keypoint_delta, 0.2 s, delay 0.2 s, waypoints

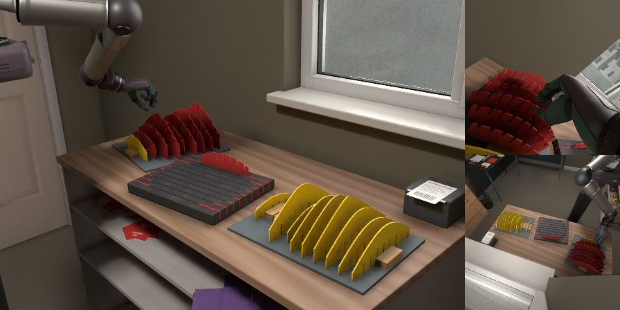R -310 458 1653, 33 92 22, 76 -40 52, 9, tips 15 35 124, 24 59 125, 6 58 125, -10 40 66, -21 39 59. Base. Camera 632, -1 37 93, 100 4 0

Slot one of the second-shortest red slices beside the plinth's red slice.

R497519495509495504502498499t500501500i500499500m500499500r500500500l500501499 B500500500
